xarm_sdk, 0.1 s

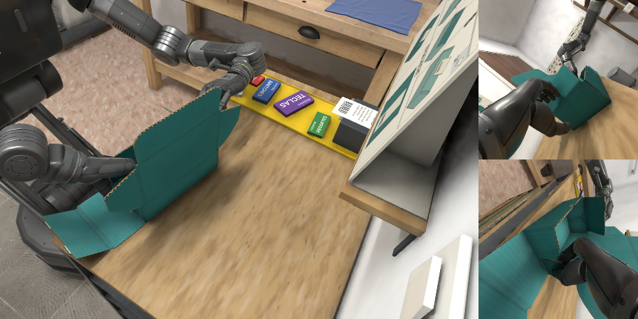R 560 -118 41, 55 -9 -83, 7 100 -6, 0, tips 14 38 124, 21 51 126, 4 50 123, -13 47 121, -27 49 109. L 581 124 80, 23 -72 -66, 18 69 -70, 60, tips 15 -10 124, 20 -85 125, 4 -84 125, -13 -85 122, -27 -87 109. Base. Camera 888 -318 611, -28 57 -77, 86 51 7
right.set_servo_cartesian([559.7, -118.5, 40.6, -175.5, 34.0, 178.4])
right.set_gripper_position(0)
right.move_thumb(14.3, 38.5, 124.3)
right.move_index(21.3, 50.9, 125.8)
right.move_middle(4.4, 49.7, 122.9)
right.move_ring(-13.1, 47.1, 121.3)
right.move_little(-27.3, 48.7, 109.2)
left.set_servo_cartesian([580.6, 124.0, 79.9, -133.4, 16.9, -177.8])
left.set_gripper_position(530)
left.move_thumb(15.1, -9.7, 124.5)
left.move_index(20.2, -85.1, 125.0)
left.move_middle(3.9, -84.2, 125.3)
left.move_ring(-12.8, -84.9, 121.9)
left.move_little(-27.4, -87.0, 109.0)
base.move(0.0, 0.0, 0.0)

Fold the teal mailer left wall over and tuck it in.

right.set_servo_cartesian([559.6, -120.3, 29.1, -175.3, 32.6, 178.4])
right.move_thumb(19.6, 72.4, 107.3)
right.move_index(18.7, 29.9, 115.9)
right.move_middle(4.7, 45.7, 121.0)
right.move_ring(-11.9, 42.9, 119.3)
right.move_little(-27.6, 48.7, 109.3)
left.set_servo_cartesian([581.4, 98.8, 81.8, -136.0, 22.8, -184.6])
left.set_gripper_position(490)
left.move_thumb(15.1, -13.7, 124.5)
left.move_index(20.4, -83.4, 125.6)
left.move_middle(3.9, -83.2, 125.3)
left.move_ring(-12.8, -82.8, 121.9)
left.move_little(-27.4, -84.0, 109.0)
